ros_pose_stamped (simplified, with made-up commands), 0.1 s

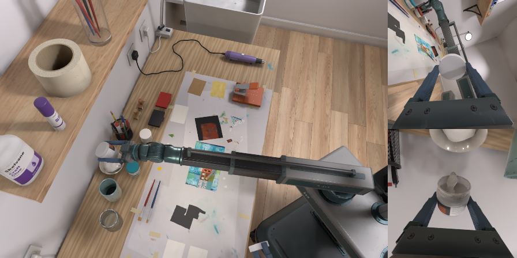R 810 -768 155, 76 -60 -25, 62 79 1, 66. L 486 -140 216, -26 -97 0, -25 7 97, 65. Camera 741 -158 1252, -25 -41 -88, -87 50 1
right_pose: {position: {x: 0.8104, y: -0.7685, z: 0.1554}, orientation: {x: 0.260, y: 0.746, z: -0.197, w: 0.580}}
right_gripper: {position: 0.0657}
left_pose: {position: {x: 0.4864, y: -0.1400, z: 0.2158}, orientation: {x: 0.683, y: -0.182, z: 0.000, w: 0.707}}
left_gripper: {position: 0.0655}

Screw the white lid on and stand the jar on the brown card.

right_pose: {position: {x: 0.8098, y: -0.7677, z: 0.1525}, orientation: {x: 0.262, y: 0.751, z: -0.195, w: 0.574}}
right_gripper: {position: 0.0562}
left_pose: {position: {x: 0.4865, y: -0.1401, z: 0.2158}, orientation: {x: 0.683, y: -0.182, z: 0.000, w: 0.708}}
left_gripper: {position: 0.0556}
